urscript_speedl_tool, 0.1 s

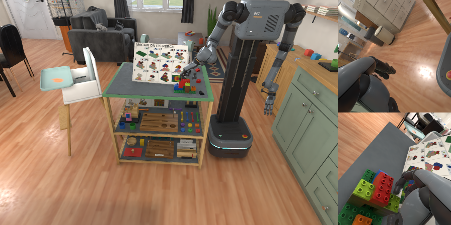R 158 634 1305, 7 100 1, -97 7 24, 25, tips 17 18 108, 27 75 109, 6 44 75, -13 40 67. L 904 985 1412, 14 97 -20, 53 9 84, 96, tips 17 13 122, 29 -106 123, 6 -107 125, -18 -107 121. Base. Camera 1520, 1 59 81, 100 -2 0

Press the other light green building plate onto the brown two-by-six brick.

speedl(in_tool([-0.008, -0.034, 0.028, -0.14, 0.04, 0.00]), a=5) # right
rq_move(188) # right
set_thumb([0.000, 0.000, 0.000]) # right
set_index([0.000, 0.000, 0.000]) # right
set_middle([0.000, 0.000, 0.000]) # right
set_ring([0.000, 0.000, 0.000]) # right
speedl(in_tool([0.000, 0.000, 0.000, 0.00, 0.00, 0.00]), a=5) # left
rq_move(0) # left
set_thumb([0.000, 0.000, 0.000]) # left
set_index([0.000, 0.000, 0.000]) # left
set_middle([0.000, 0.000, 0.000]) # left
set_ring([0.000, 0.000, 0.000]) # left
set_base([0.000, 0.000, 0.00])
